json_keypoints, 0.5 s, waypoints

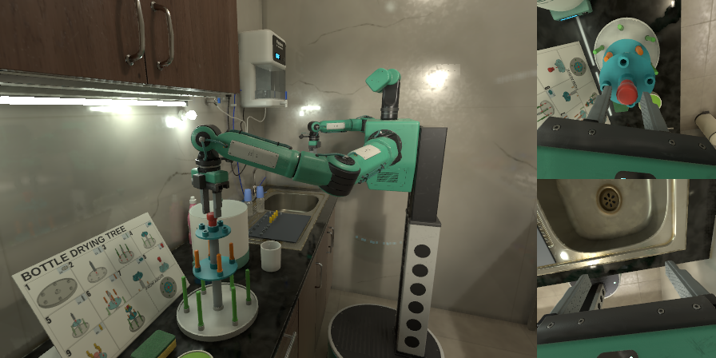R 476 -449 289, 0 0 -100, -1 -100 0, 110. L 538 747 330, 0 0 -100, -93 38 0, 43. Base. Camera 120 1424 609, 33 -91 -23, -94 -34 -2
{"right": {"points": [476.3, -449.5, 409.2, 477.2, -384.0, 289.4, 475.6, -514.0, 288.9]}, "left": {"points": [538.0, 746.6, 450.2, 509.3, 759.0, 330.2, 567.4, 735.3, 330.3]}, "base": [0.0, 0.0, 0.000]}

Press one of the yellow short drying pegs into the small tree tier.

{"right": {"points": [476.2, -450.1, 408.9, 477.0, -384.5, 289.3, 475.5, -514.5, 288.6]}, "left": {"points": [523.6, 657.1, 463.9, 501.2, 661.3, 343.9, 546.3, 654.1, 343.9]}, "base": [0.0, 0.2, 0.000]}
